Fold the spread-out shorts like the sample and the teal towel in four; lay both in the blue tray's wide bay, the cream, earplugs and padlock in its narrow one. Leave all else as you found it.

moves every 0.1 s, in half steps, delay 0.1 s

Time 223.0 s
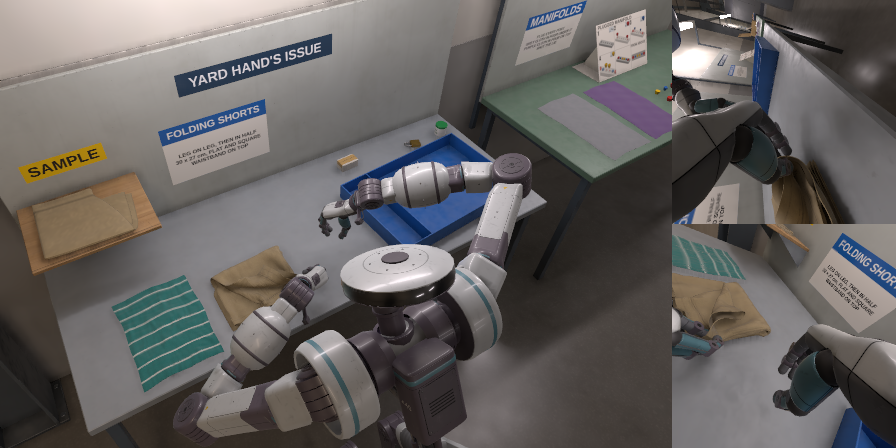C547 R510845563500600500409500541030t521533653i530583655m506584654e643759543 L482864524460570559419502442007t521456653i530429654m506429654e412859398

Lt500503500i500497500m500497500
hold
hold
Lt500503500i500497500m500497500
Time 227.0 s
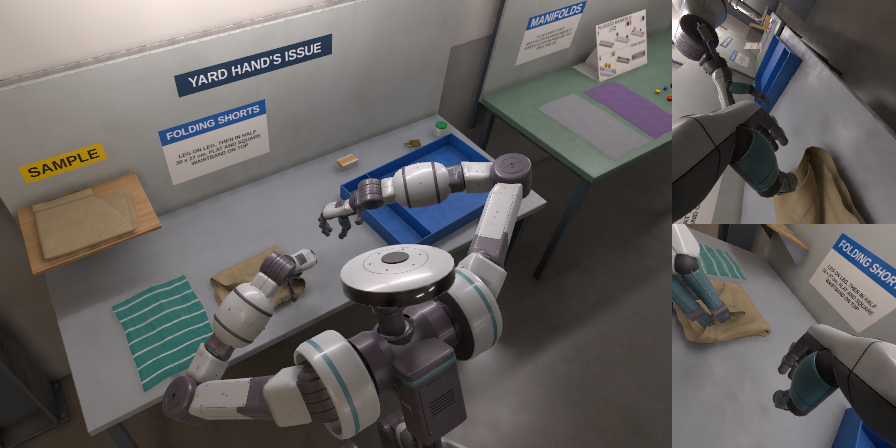C547 R510845563500600500409500541030t521533653i530583655m506584654e643759543 L474846520474589537424504435052t521478653i530406655m505406655e405848407

L451494521479496484500
L448496523478498485500
L448498526479500486500
L447498528481500485500
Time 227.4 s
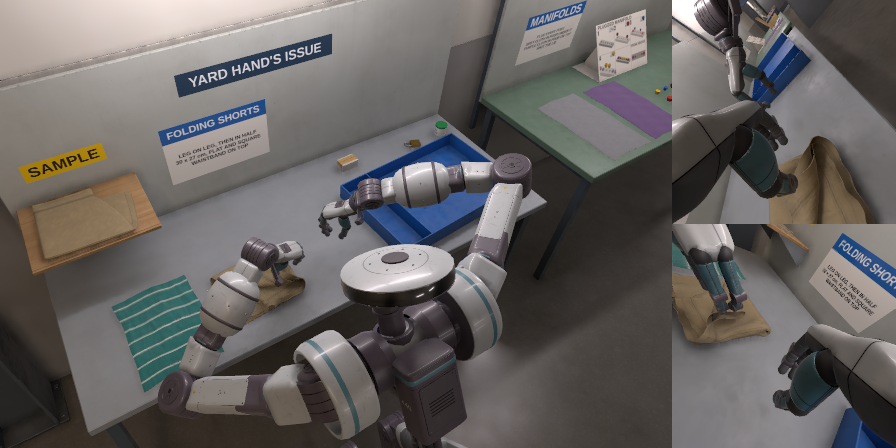C547 R510845563500600500409500541030t521533653i530583655m506584654e643759543 L465845523483596524426504433055t521480653i530404655m505404655e402843409

L446498530482500487500
L446500530482498489500
L449498530483498491500
L451500529485500489500
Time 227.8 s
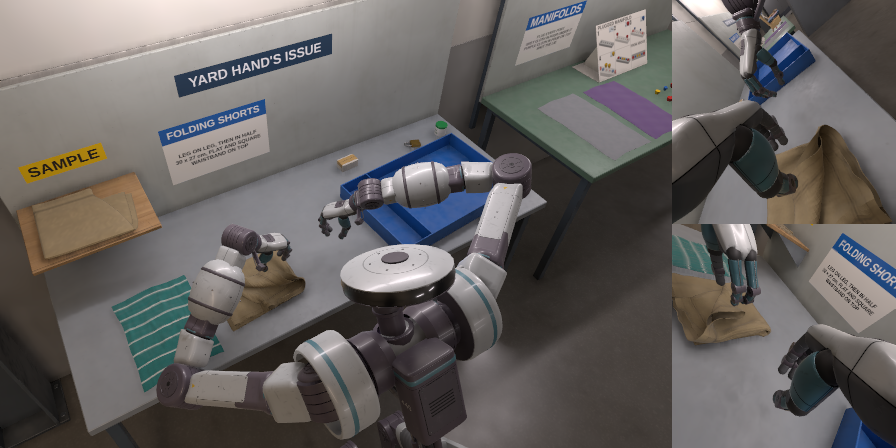C547 R510845563500600500409500541030t521533653i530583655m506584654e643759543 L455845529493599511427502432055t521480653i530404655m505404655e402840414

L455500528486500491500
L461500522489500494500
L477500513493500495500
hold
